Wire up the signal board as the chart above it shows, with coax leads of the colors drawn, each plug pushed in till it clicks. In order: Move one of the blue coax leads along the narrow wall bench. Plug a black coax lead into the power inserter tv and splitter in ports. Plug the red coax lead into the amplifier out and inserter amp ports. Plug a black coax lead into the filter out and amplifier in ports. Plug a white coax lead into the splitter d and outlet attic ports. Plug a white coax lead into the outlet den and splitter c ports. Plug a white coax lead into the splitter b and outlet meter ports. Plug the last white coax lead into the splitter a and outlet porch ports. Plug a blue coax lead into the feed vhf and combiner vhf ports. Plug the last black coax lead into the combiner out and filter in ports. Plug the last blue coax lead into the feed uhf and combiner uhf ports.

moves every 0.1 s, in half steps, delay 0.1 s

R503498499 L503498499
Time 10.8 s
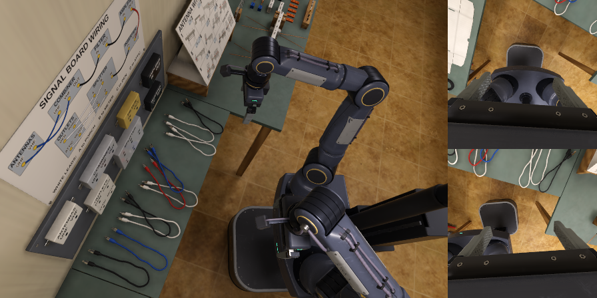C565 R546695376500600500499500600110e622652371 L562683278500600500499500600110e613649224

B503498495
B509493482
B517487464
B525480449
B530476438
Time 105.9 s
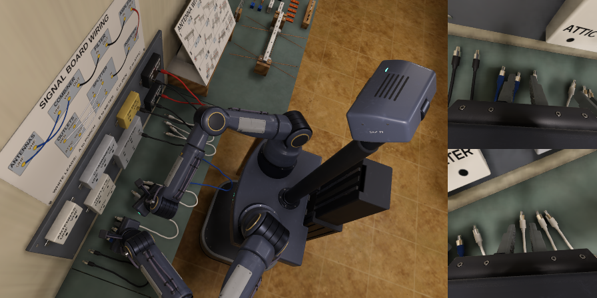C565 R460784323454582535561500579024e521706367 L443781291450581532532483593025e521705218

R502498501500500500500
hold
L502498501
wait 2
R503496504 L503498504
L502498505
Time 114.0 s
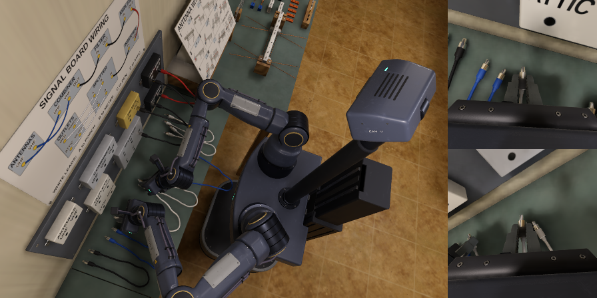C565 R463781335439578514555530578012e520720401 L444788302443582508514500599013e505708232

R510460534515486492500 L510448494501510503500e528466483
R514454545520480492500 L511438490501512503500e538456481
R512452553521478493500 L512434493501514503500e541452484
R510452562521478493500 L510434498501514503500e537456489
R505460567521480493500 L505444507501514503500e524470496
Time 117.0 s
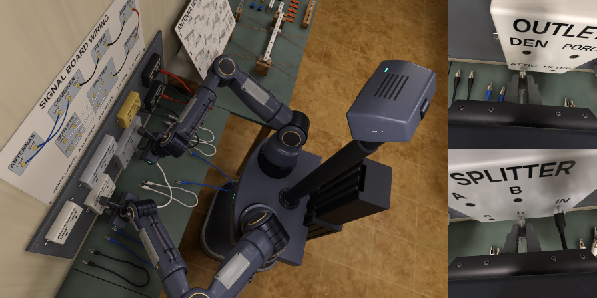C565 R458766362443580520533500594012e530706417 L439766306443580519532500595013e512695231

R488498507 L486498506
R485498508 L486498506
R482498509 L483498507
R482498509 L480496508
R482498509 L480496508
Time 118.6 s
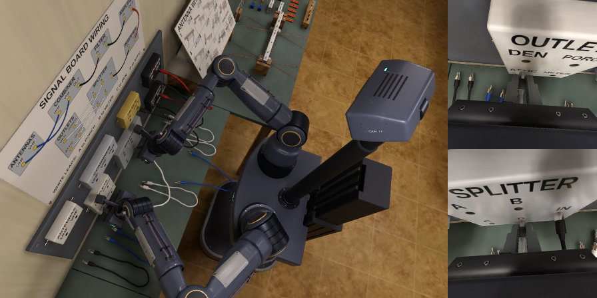C565 R456766362445581519533500595017e530706417 L437765307444581519532500595013e511695233

R504498502
hold
hold
R503496499 L504494500
R508490497 L510488498e505500494
R515480496 L515480496
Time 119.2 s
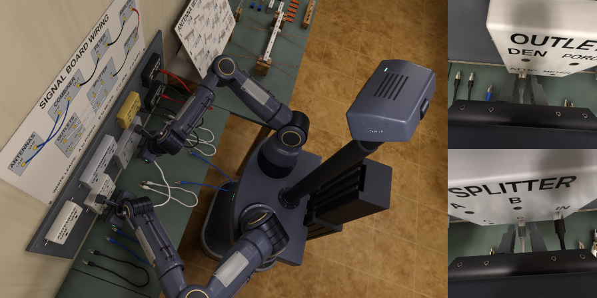C565 R457765362445581519533500595024e530706417 L437765307445581519532500595025e511695233

R521472493e504490502 L522472495
R524466487e503488499 L528466498
R521470479499500497500 L530470506501500498500
R517476473 L531476513
R513480477 L527482513499500497500
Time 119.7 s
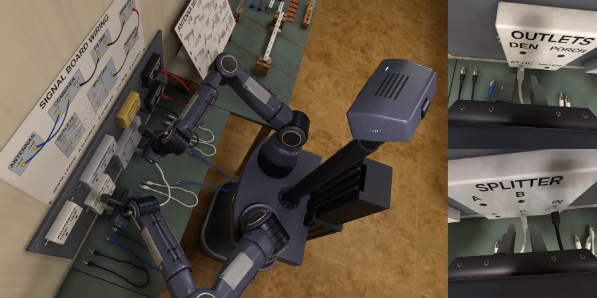C565 R461759359445581519532500595024e531702416 L443759306445581519532500595025e515690231

R509486486 L520486510
R505492494
hold
hold
hold
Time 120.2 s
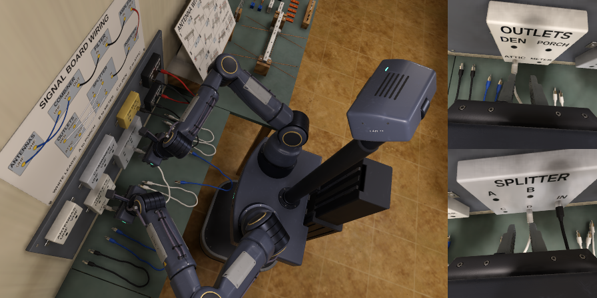C565 R463756355446582519533500595024e531700414 L447756308446582519532500595025e517687232

B496502500
B486507500
B472515500
B460521499
B451525499
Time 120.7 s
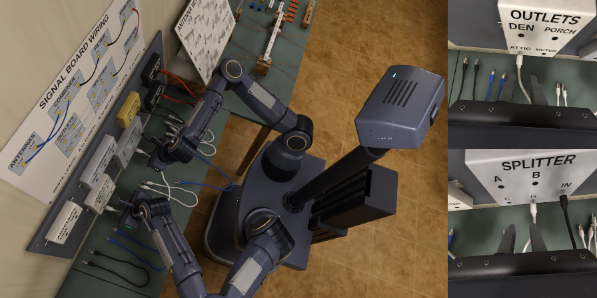C565 R469756349446582518532500595024e535700409 L453756302446582518533500595025e522687227

B448526499
B450526500
B456523500
B466517500
B479510499
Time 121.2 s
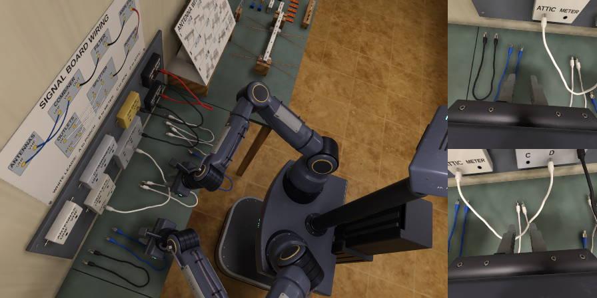C565 R489756329445582519533500595024e555700389 L473756281446582519533500595025e541687207

hold
hold
hold
hold
hold
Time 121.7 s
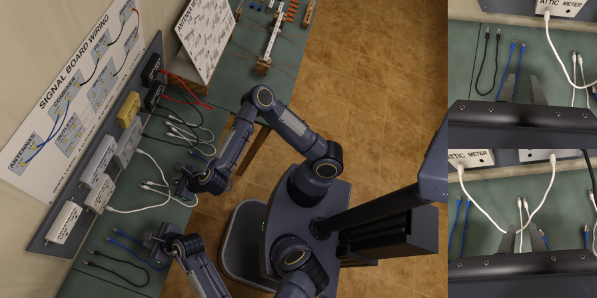C565 R491756327446582519533500594024e560701385 L475756280446582519533500594025e545687203

hold
hold
R505504507500500500497 L511504510499500497476
R509510513497498501500 L521512521
R516518523495496502500 L532522535497500492500
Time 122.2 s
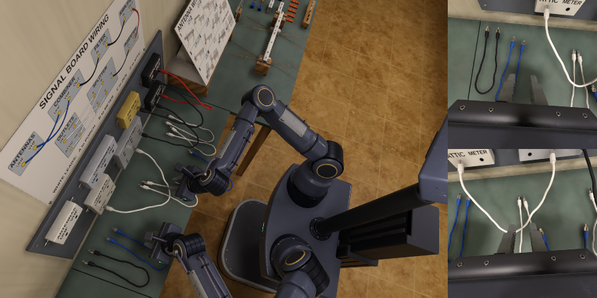C565 R492757327446582519533500595024e560700385 L476757281447583519533500594025e545687203

R519522529495494502500 L543530545494500488500
R523528535495492502500 L555536557494498484500e455516543
R526532539492490503500 L564540564493498481500e449522551
R529534541490490502500 L571544570493498479500e448522562
R534536541490492502500 L573544570493500479500e450524567
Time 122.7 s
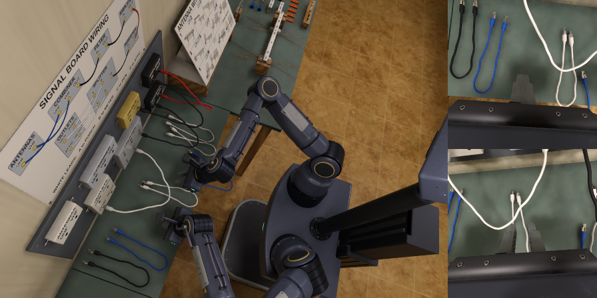C565 R498765337443582509525507597021e568704400 L491768297460591513532500595000e533691216

R532536540490492502500 L572544568493500481500e452528568
R531538542492492503500 L573546566495498482500e455530571
R531540542493492501500 L566546565494498484500e459532576
R532542540493492501500 L563546563494500484500e463536577
R526536535493494501500 L550542553497500488500e471534564
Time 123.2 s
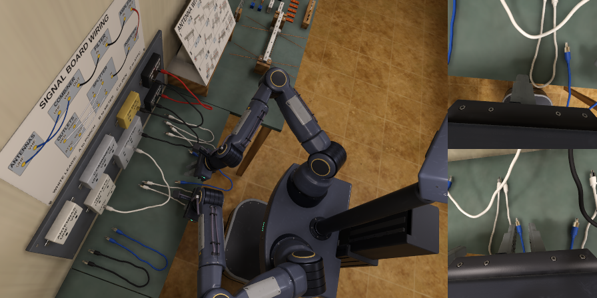C565 R505775347441581499519514597021e578709411 L507779313473596508531500595000e523697231

R520530527496496500500 L538536541497500492500e479528552
R515522520 L525528527498500495500e484526537
R512514512500498500500 L512518517500500496500
R506506505500498500500 L504510506
R502502501
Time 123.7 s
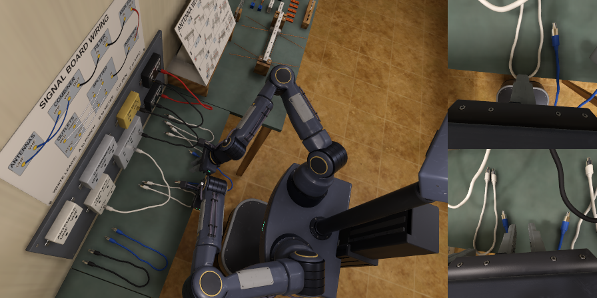C565 R509781353441581495515517597021e586714418 L514787321480598506531500595000e518704244

L502498501500500500500
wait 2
L501498498
hold
L500498496
R501500498
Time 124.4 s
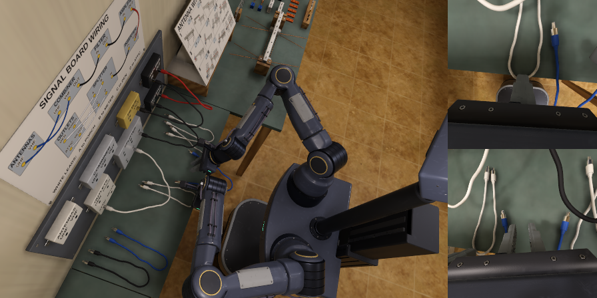C565 R509781353441581495515517597021e586714419 L514787322480598506531500595000e518704244

hold
hold
hold
L495506502
L488516503
L485526504
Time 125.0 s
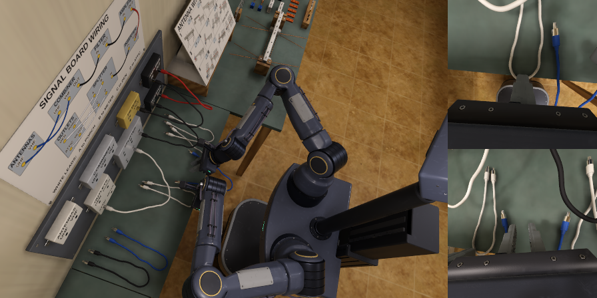C565 R509781353441581495515517597021e586714419 L514787321480598506531500595000e518704244

L488528503
L492526503
L500518500
L516510494
L529502490499500497500
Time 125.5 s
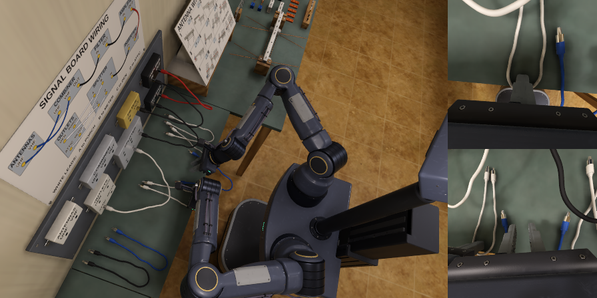C565 R509782353441581495515517597021e586714419 L511795322480598506531500595000e516708246

L537500487e501502494
L543502485499500497500e500504496
L545506486498500495500e499504497
L544510488498500495500e497508501
L545516486497500492500e497510501
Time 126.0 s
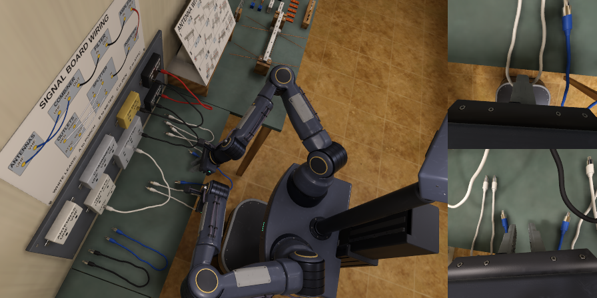C565 R509781353441581495515517597021e586714419 L521796319483598505531500595000e516709245

L545518484496500489500e497510501
L543518485497500488500e497514501
L545518486497500488500e496516500
L543516485496500489500e496516503
L545516486496500489500
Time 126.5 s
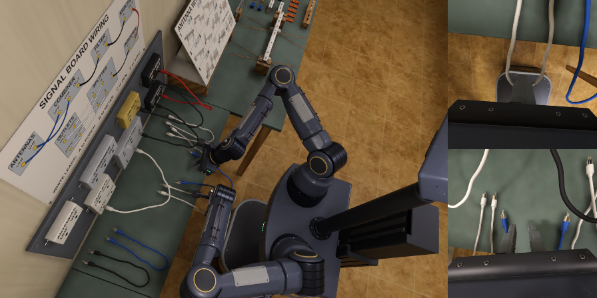C565 R509781353441581495515517597021e586714419 L531800316492600503531500595000e516711245

L545512486497500488500
L545508486497500488500
L540504486496500489500
L529500492497500492500
L505494498
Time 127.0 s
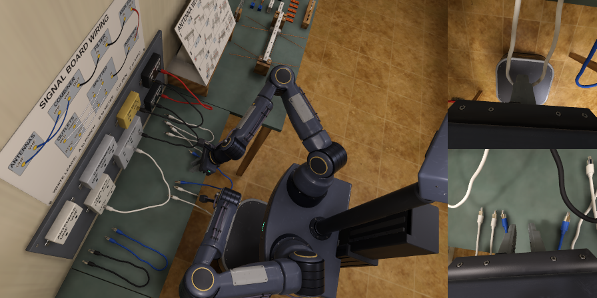C565 R509781353441581495515517597021e586714419 L543803312503600499531500595000e515714246

L488488503e501500494
L482470505e503490493
L487452505e507476490
L482440505500500504500e510464489
L475440506502500510500e511462490
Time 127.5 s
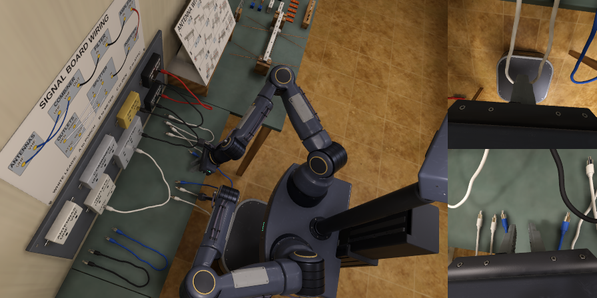C565 R509782353441581495515517597021e586714419 L540796313504600499531500595000e517709243

L463456509506498516500
L450476511507498523500
L438490514508498529500
L431494518510498534500e504486502
L427494518510500534500e502494505
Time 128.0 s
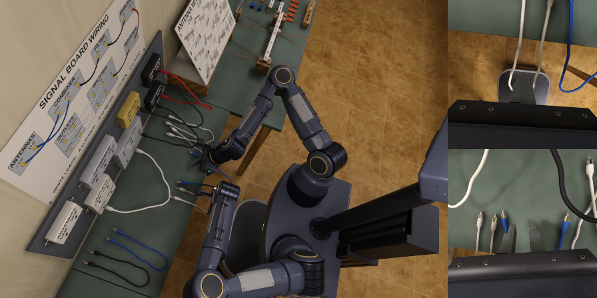C565 R509782353441581495515517597021e586714419 L529788316488599504529500596000e519702242

L429494519510500534500e501496507
L429494519512498535500e500496504
L430494515510498534500e498504508
L439492515509498531500
L452494512508498526500
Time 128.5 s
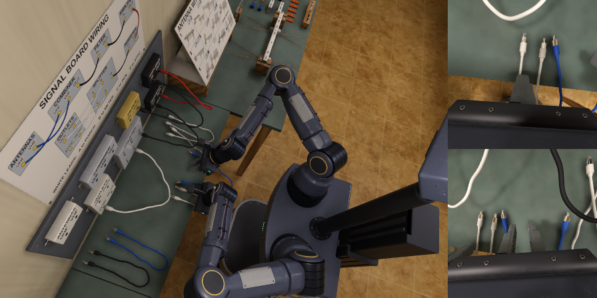C565 R509781353441581495515517597021e586714419 L510787321458590512528500596000e519701244

L465496508507500519500
L479496503504500511500
L490496502502500505500
L497498501
hold
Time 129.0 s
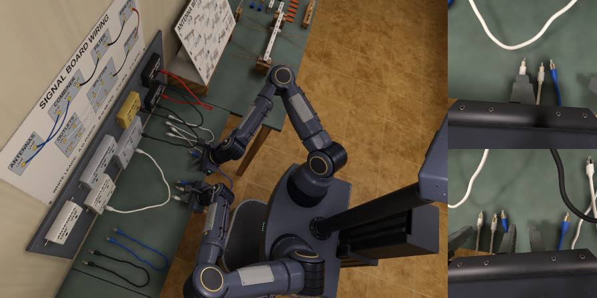C565 R509781353441581495515517597021e586714419 L501786323445582516528500596000e518702245

hold
hold
hold
hold
L503500499
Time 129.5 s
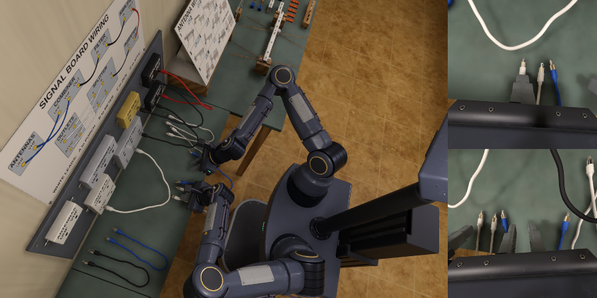C565 R509782353441581495515517597021e586714419 L501786323445582516528500596000e518702245

hold
hold
L503498499
hold
hold
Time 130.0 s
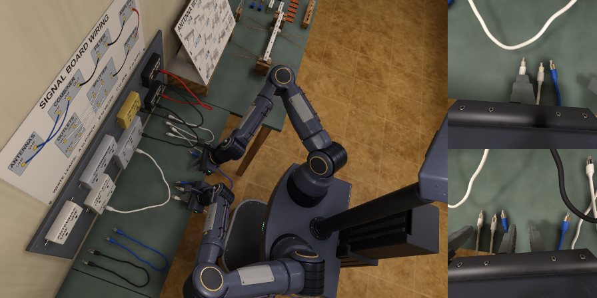C565 R509782353441581495515517597021e586714419 L501786323445582516528500596000e518702245

hold
hold
hold
hold
hold
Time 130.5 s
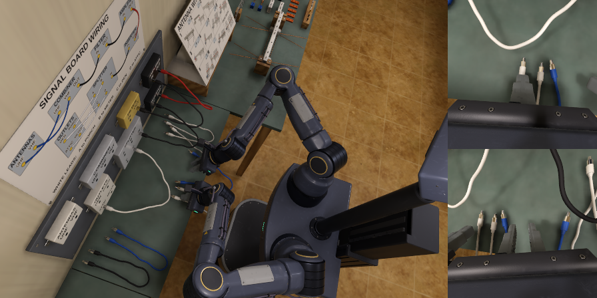C565 R509782353441581495515517597021e586714419 L501786323445582516528500596000e518702245

hold
hold
hold
hold
hold
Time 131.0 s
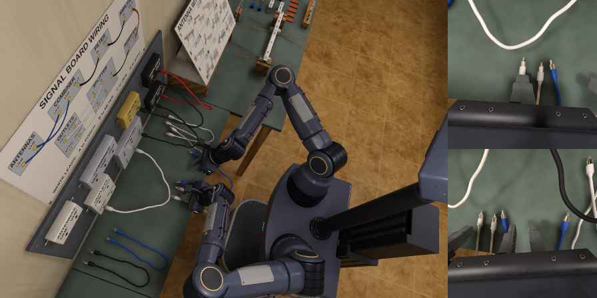C565 R509782353441581495515517597021e586714419 L501786323445582516528500596000e518702245

hold
hold
hold
hold
hold
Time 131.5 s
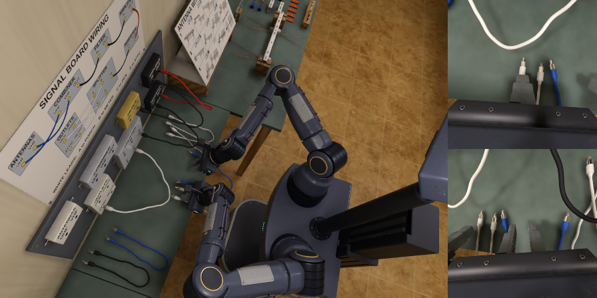C565 R509782353441581495515517597021e586714419 L501786323445582516528500596000e518702245

hold
hold
hold
hold
hold
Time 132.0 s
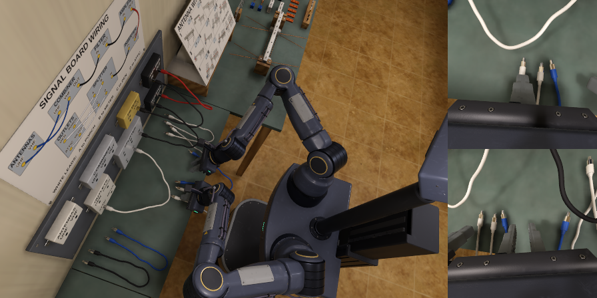C565 R509782353441581495515517597021e586714419 L501786323445582516528500596000e518702245

hold
hold
hold
hold
hold
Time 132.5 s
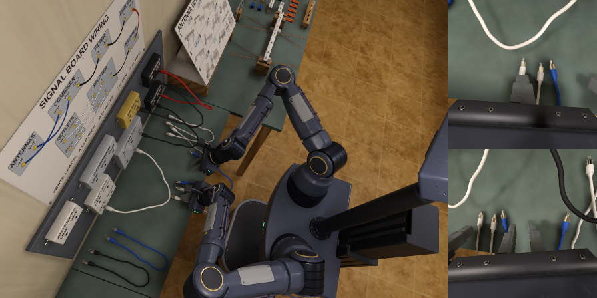C565 R509782353441581495515517597021e586714419 L501786323445582516528500596000e518702245

hold
hold
hold
hold
hold
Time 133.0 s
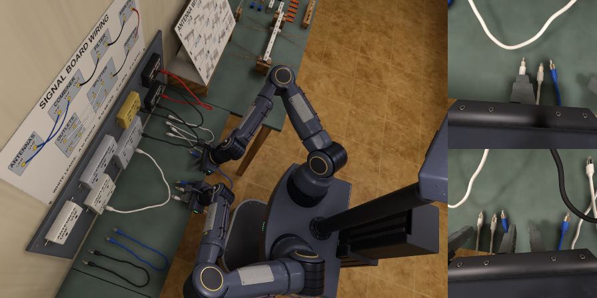C565 R509782353441581495515517597021e586714419 L501786323445582516528500596000e518702245

hold
hold
hold
hold
hold
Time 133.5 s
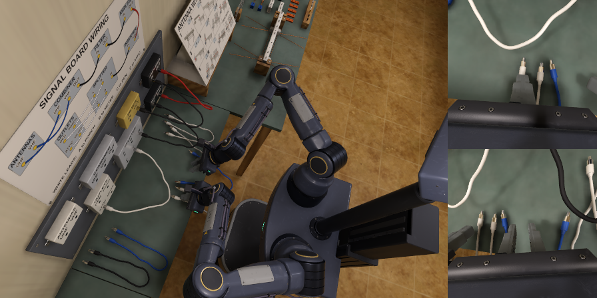C565 R509782353441581495515517597021e586714419 L501786323445582516528500596000e518702245

hold
hold
hold
hold
hold
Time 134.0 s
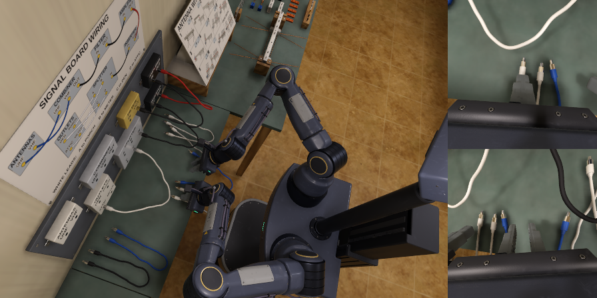C565 R509782353441581495515517597021e586714419 L501786323445582516528500596000e518702245

hold
hold
hold
hold
hold
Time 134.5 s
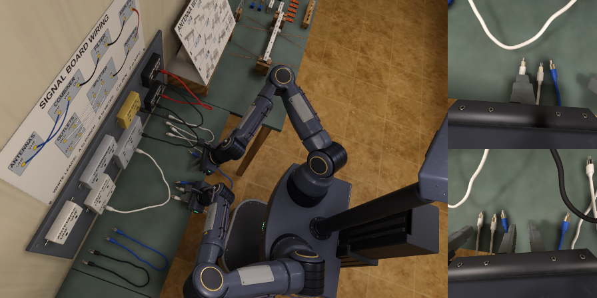C565 R509782353441581495515517597021e586714419 L501786323445582516528500596000e518702245

hold
hold
hold
hold
hold
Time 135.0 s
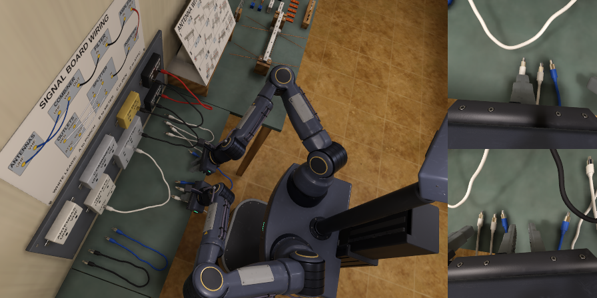C565 R509782353441581495515517597021e586714419 L501786323445582516528500596000e518702245

hold
L501498498499500502522
hold
hold
L503500499
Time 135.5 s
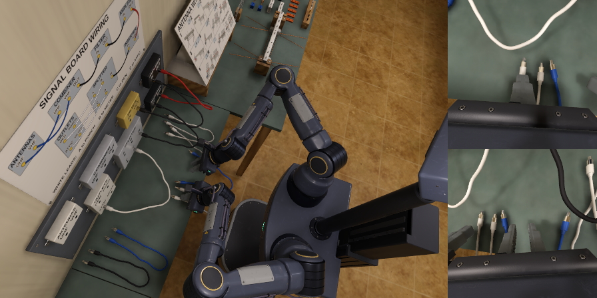C565 R509782353441581495515517597021e586714419 L501786323445582515528501596000e518702246

hold
hold
hold
L492504503500502500500
L482512505500504500500
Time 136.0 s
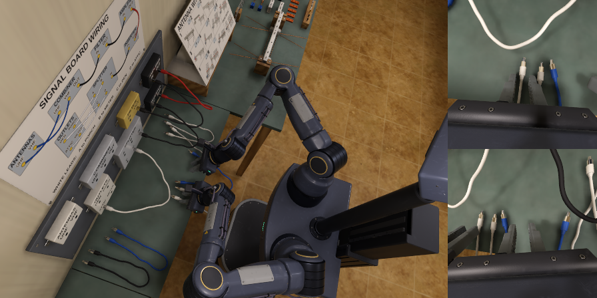C565 R509782353441581495515517597021e586714419 L501786323445582515528501596022e518702246

L474524508500506500500
L471532508502506501500
L480528506502504501500
L490520502
L497510501
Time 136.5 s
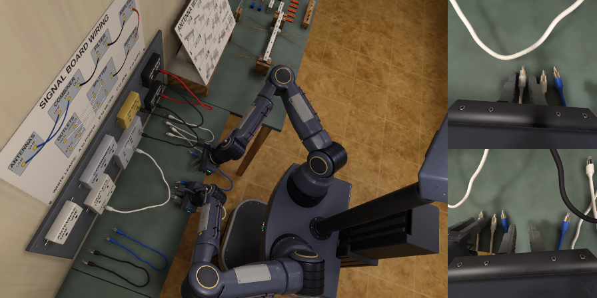C565 R509782353441581495515517597021e586714419 L495792325445582518531500595022e517707246

hold
hold
hold
L503498499500500500478
hold
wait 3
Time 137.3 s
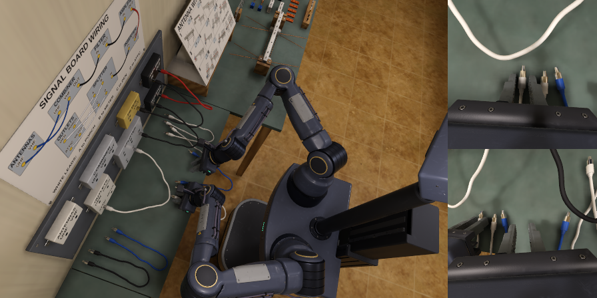C565 R509782353441581495515517597021e586714419 L495794325445582518532500595022e516708246

hold
hold
hold
L504494497
L512484494
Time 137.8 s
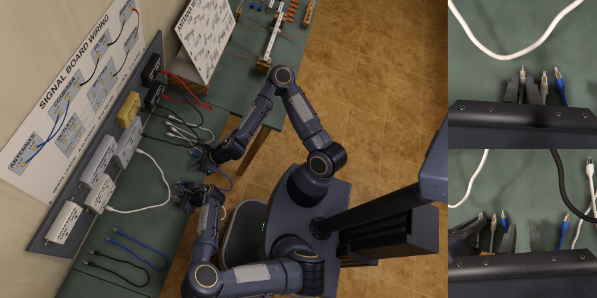C565 R509782353441581495515517597021e586714419 L495794325445582518532500595013e516708246

R501498494 L518474486503498499500
R498498481502504501500 L517468475507494499500e509484467
R493498463504508500500 L509470462512490499500e511486450
R488498446507514499500 L496476449515486496500e516488434
R487498436510520498500 L487480440520482494500
